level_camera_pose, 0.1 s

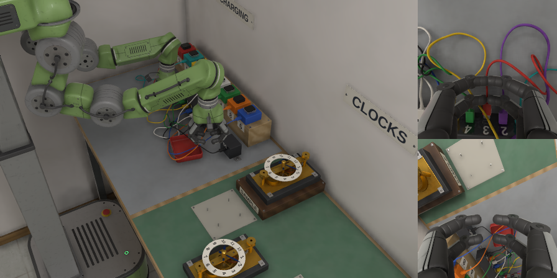R -8 984 1065, 0 100 0, -100 0 -10, 17, tips 19 -16 131, 18 17 130, -18 16 131, -18 -16 131. L -186 1138 1462, -12 99 -11, -48 4 87, 0, tips 19 5 129, 18 -4 129, -18 -8 131, -18 8 131. Base. Camera 1966, 0 68 74, 100 1 0
R498746516500600500400500490017t500500500i500500500m500500500r500500500 L454784615488599489452504587000t500500500i500500500m500500500r500500500 B500500500

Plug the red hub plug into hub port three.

L453785615491599486452509587000t499480482i500531471m500534466r500466466
